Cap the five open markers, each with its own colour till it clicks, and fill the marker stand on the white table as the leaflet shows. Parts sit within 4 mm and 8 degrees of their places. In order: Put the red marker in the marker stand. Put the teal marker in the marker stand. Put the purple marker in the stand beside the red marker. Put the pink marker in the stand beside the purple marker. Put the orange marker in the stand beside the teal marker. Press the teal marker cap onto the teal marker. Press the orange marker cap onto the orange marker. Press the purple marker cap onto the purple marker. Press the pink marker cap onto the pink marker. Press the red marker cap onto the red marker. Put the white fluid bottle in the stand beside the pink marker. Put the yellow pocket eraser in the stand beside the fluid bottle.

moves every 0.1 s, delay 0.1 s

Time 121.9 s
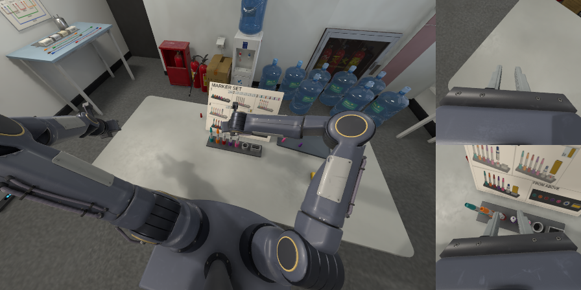C556 R520649378494582557599500511035e588573311 L372639367480579558594500533026e411542279 E514556

R556498496500508500500e530494477
R557498496500508500500e527493476
R557498497500508500500e524493476
R557498497500509499500e523494475
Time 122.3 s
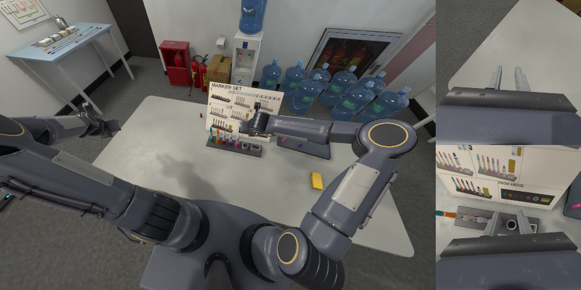C556 R544648378500582557600500499035e602570300 L372639367480579558594500533026e411542279 E514556

R559497496500509499500e522495475
R557498496500508500500
R557499497500508500500
R557502497500509500500
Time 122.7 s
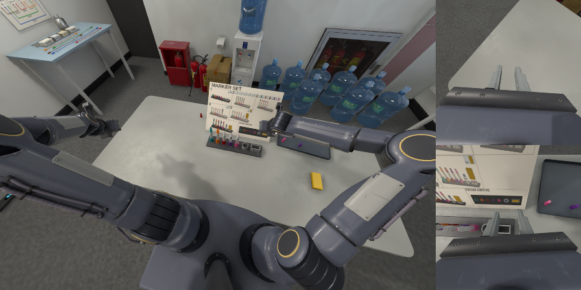C556 R568647377507582557599500487035e611568290 L372639367480579558594500533026e410542279 E514556

R558505497500509500500
R556510497500509500500e515507485
R556515498501509500500e515511488
R553520498501509500500e513514492
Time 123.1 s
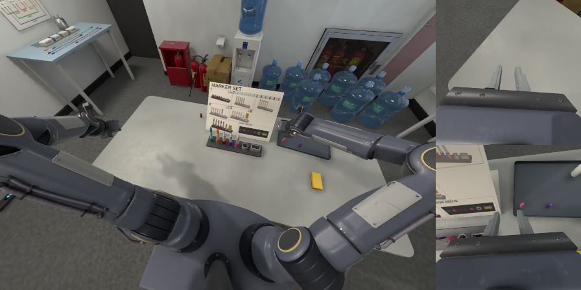C556 R592650376515582555597500474035e617568282 L372639367480579558594500533026e410542279 E514556

R552525498500509499500e512517496
R547528499500509500500
R544530500500509500500
R541532500500508500500
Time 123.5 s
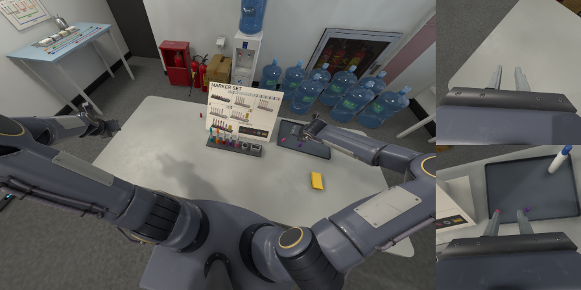C556 R613660376521582553593500462035e623574280 L372639367480579558594500533026e410542279 E514556

R532527500501506499500
R522520499501505499500
R511509499
hold
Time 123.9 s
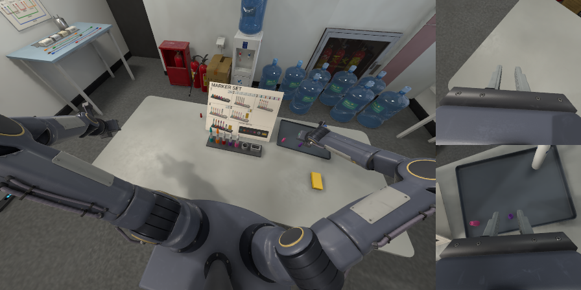C556 R627671377527582551588500453035e625582281 L372638367480579558594500533026e410542279 E514556

hold
R499499500
hold
hold
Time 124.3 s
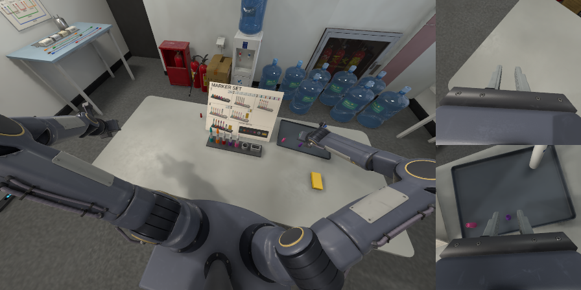C556 R628672377527582551588500453035e626583281 L372639367480579558594500533026e410542279 E514556

hold
R499499500
hold
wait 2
R500507499
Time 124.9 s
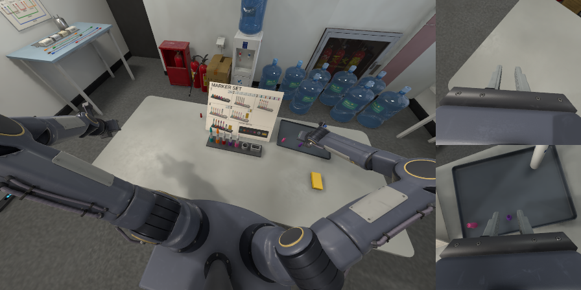C556 R627672377527582551588500453035e625583282 L372639367480579558594500533026e410542279 E514556

R501514500
R501520501
R501521502
R501519501
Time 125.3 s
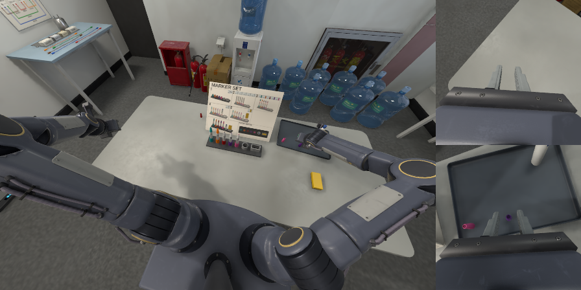C556 R628677377527582551588500453035e626586283 L372639367480579558594500533026e410542279 E514556

R501515500
R500508499
R500502499
hold
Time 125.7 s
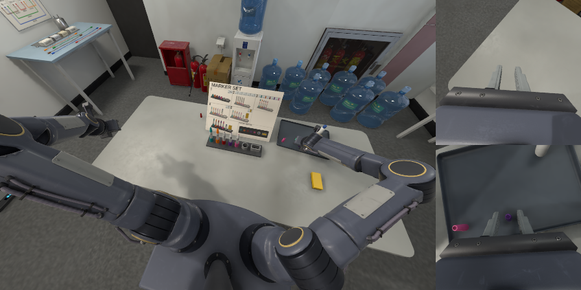C556 R628684378527582551588500453035e626591285 L372639367480579558594500533026e410542279 E514556

R500499499500500500465
hold
hold
hold
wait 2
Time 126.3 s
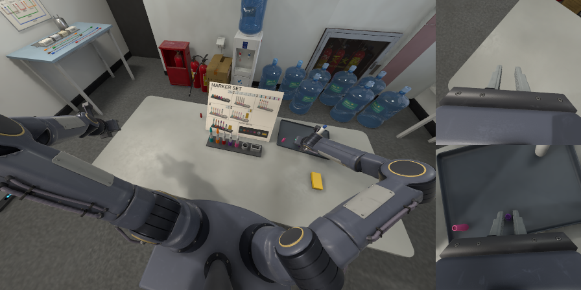C556 R628684378527582551588500453015e626591285 L372639367480579558594500533026e410542279 E514556

hold
hold
R500488499e501495496
R499475499
R492463498500499500500
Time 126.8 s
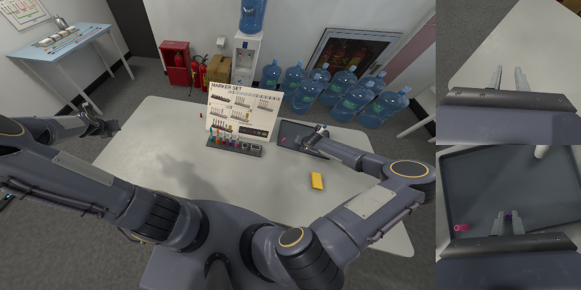C556 R628681378527582551588500453014e626590285 L372639367480579558594500533026e410542278 E514556

R483458497500498500500
R470463495500496500500
R459472492500495500500
R451481492500494500500
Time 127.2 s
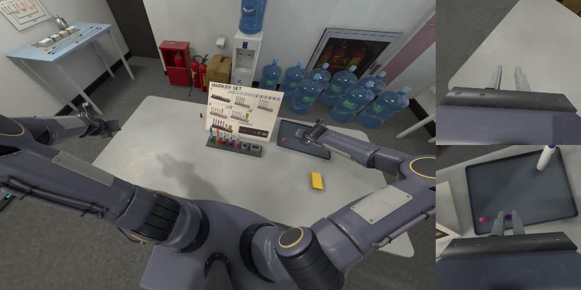C556 R619666376525582552590500456014e624579281 L372639367480579558594500533026e410542279 E514556

R448486492500493500500e492488503
R447489493499493501500e492493507
R448491495499493501500
R446491497500493500500
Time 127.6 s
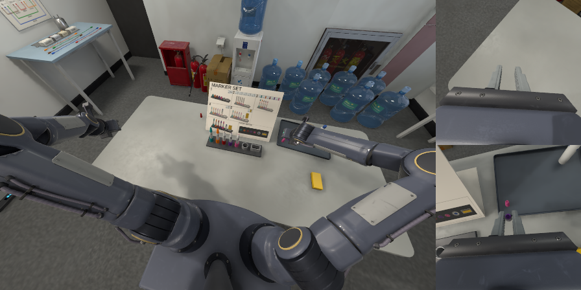C556 R597660373520582554594500465014e620573282 L372639367480579558594500533026e410542279 E514556

R447493498500494500500
R446493498500493500500
R446493499500493500500e484501520
R447493499500493500500e483503521
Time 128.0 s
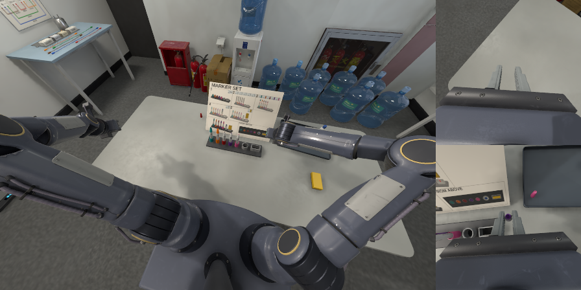C556 R575657372515582555597499475014e614571289 L372639367480579558594500533026e410542279 E514556

R446494499500493501500e481502522
R447493499500494501500e478501522
R445493499500493500500e475502523
R447493499500493500500e474503523
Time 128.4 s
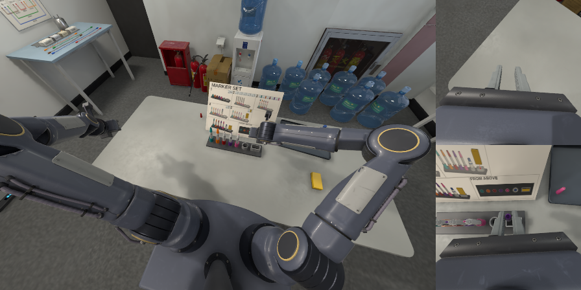C556 R551654372509582557599500484014e606571298 L372639367480579558594500533026e410542279 E514556

R447493499500493500500e473503522
R449493499500494501500e472503520
R452494499501494501500e472503518
R462494498501495500500e477503514
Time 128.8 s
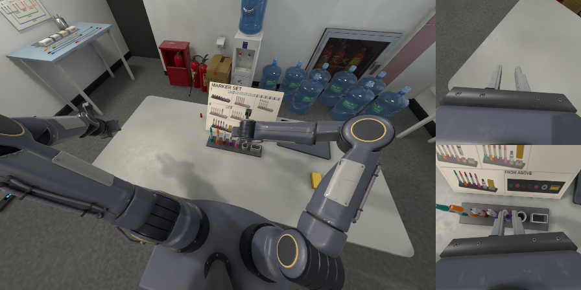C556 R529652372504582557600500494014e594572307 L372639367480579558594500533026e411542279 E514556

R474496498500497500500
R487498499500498500500
hold
R500499499
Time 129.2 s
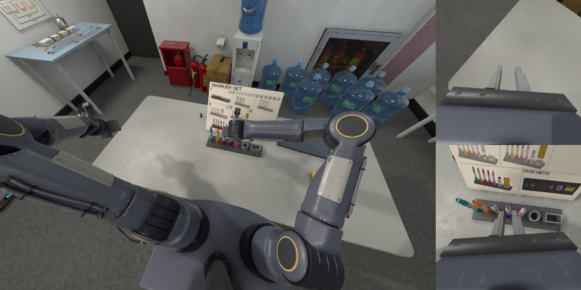C556 R520651372501582557600500498014e587573312 L372639367480579558594500533026e411542279 E514556

hold
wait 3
R502499498
hold
hold
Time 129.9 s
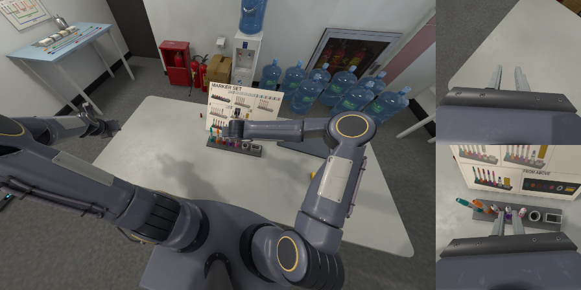C556 R520651371501582557600500498014e587573311 L372639367480579558594500533026e411542279 E514556

hold
R501499506
R500499512
R500501514
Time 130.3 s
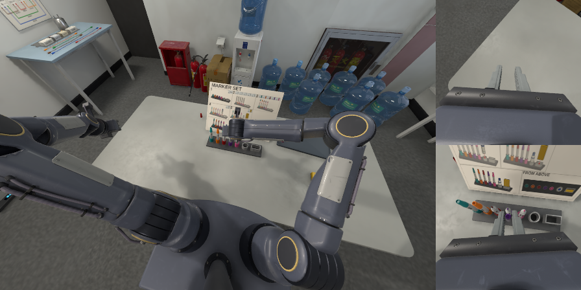C556 R520650373501582557600500498014e587573312 L372639367480579558594500533026e411542279 E514556

R501502513
R501504509
R500506504
R500508501
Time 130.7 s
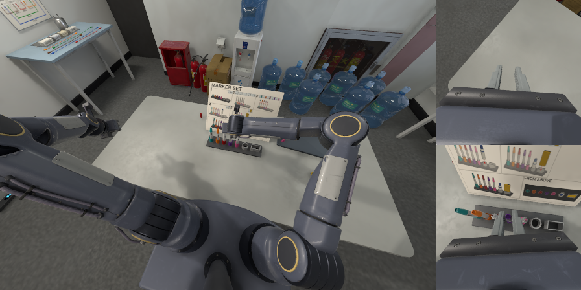C556 R520652378501582557600500498014e585575313 L372639367480579558594500533026e411542279 E514556

R501510499
R501512498
R501512498
R501507499
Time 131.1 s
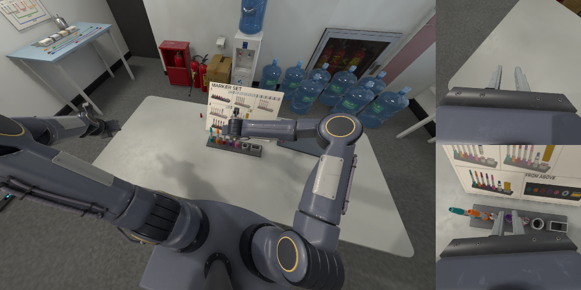C556 R520657378501582557600500498014e585578315 L372639367480579558594500533026e411542279 E514556

hold
hold
hold
R500502499
R500506499
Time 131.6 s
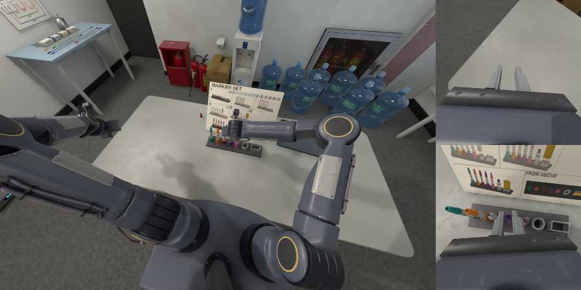C556 R520658378501582557600500498014e585579315 L372639367480579558594500533026e411542279 E514556

R501507499
R501508498
R501508498
hold
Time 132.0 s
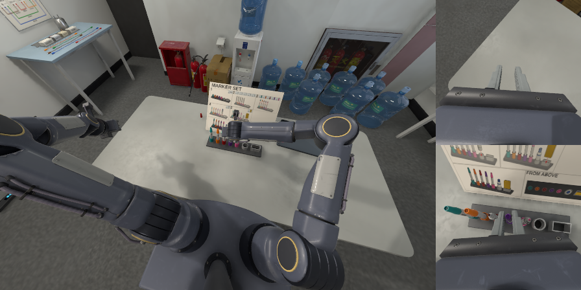C556 R519659379501581558600500498014e584580316 L372639367480579558594500533026e411542279 E514556

hold
R502502499
R502496499
R501491499
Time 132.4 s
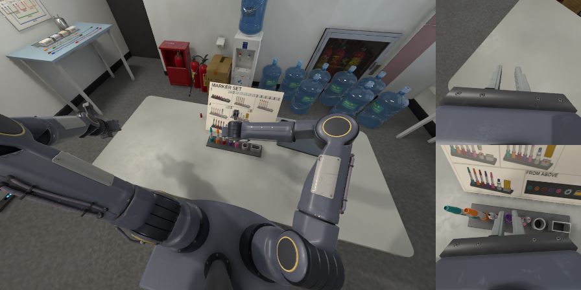C556 R520659379501582558600500498014e584579316 L372639367480579558594500533026e411542279 E514556

R500487498
R500490498
hold
hold
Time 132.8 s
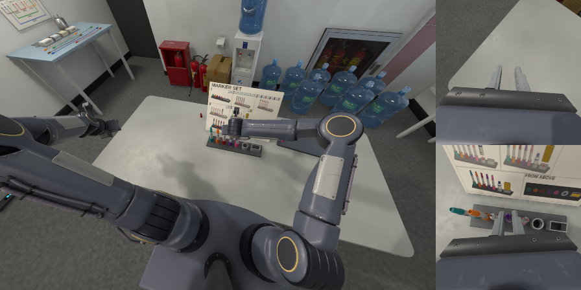C556 R520655378501582558600500498014e585577314 L372639367480579558594500533026e411542279 E514556

hold
R501504499
R501508499
R501509499
R500506499500500500511
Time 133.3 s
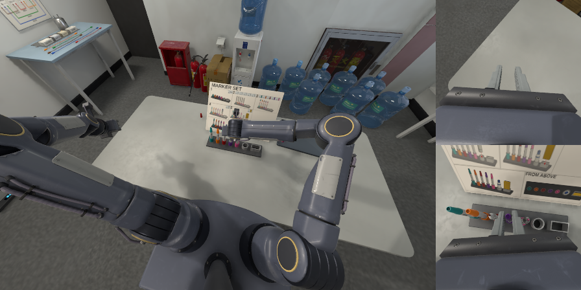C556 R520658378501582557600500498014e584578315 L372639367480579558594500533026e411542279 E514556

R501503499
hold
hold
hold
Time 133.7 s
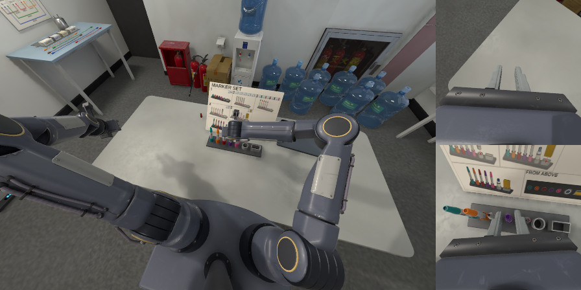C556 R520659378501582557600500498025e584579315 L372639367480579558594500533026e411542279 E514556

hold
R501488494e504497497
R504478489500500500510
R519477489500497500500
R535483490500494500500
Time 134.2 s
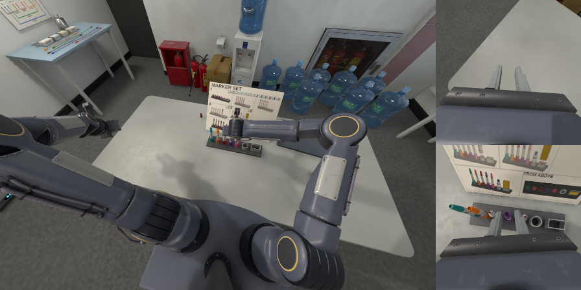C556 R521654376501582557600500499025e586577314 L372639367480579558594500533026e411542278 E514556

R548493494500492500500
R552502498500491500500
R554506500500491500500
R555506500500491500500e539504468
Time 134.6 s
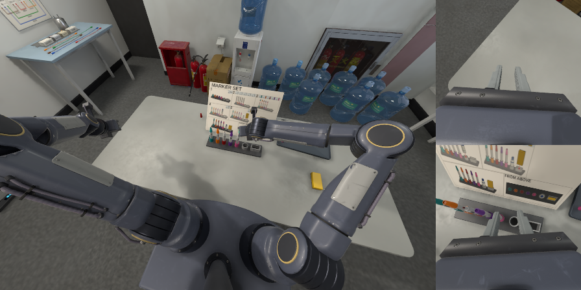C556 R541652375494582557599499511035e601572303 L372639367480579558594500533026e411542279 E514556

R554506499500490501500
R554506499500490501500
R554506499500491500500
R553506499500491499500e527515472
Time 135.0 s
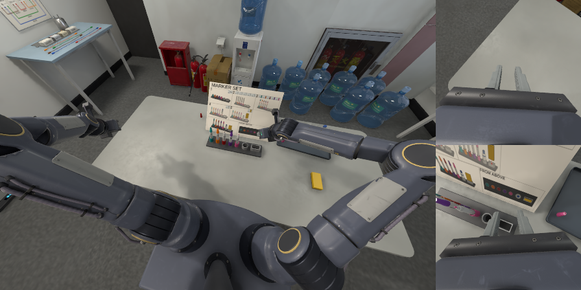C556 R563655375486582556597500524035e616574289 L372639367480579558594500533026e410542279 E514556

R555506499500491500500e528524473
R554507500500490500500e527530474
R552511504501490500500
R548517509501489500500
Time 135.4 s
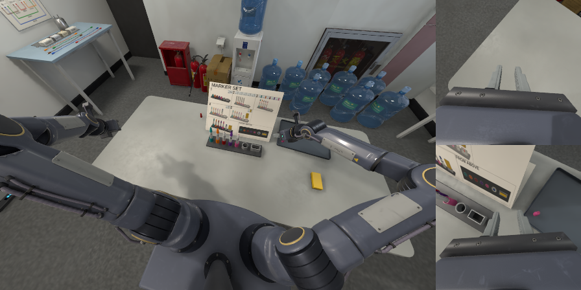C556 R586658376479582553593500537035e627582278 L372639367480579558594500533026e410542279 E514556

R541525515500489499500
R532529520500490499500
R520526519500493499500
R512520514500495500500
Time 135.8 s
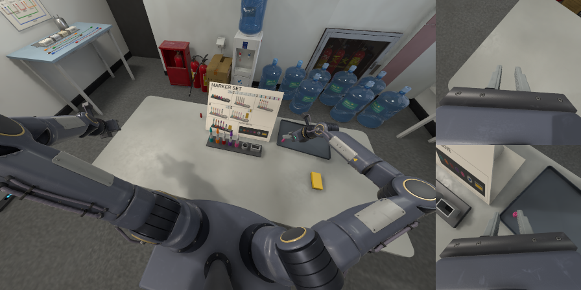C556 R601668383471582549587501550035e632601277 L372639367480579558594500533026e410542279 E514556

R505510507
hold
R500499500501500499500
hold
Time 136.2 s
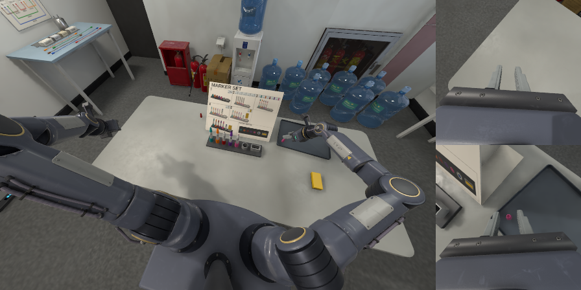C556 R604672386469582548585501553035e631608281 L372639367480579558594500533026e410542279 E514556

hold
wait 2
R499499499
hold
R499499499
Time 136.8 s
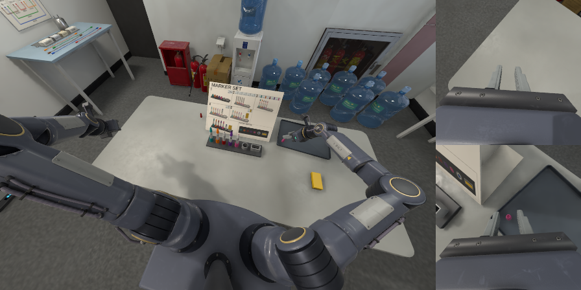C556 R603672386470582549585500553035e631608281 L372639367480579558594500533026e410542279 E514556

hold
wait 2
R500506500
R499514501
R498519501
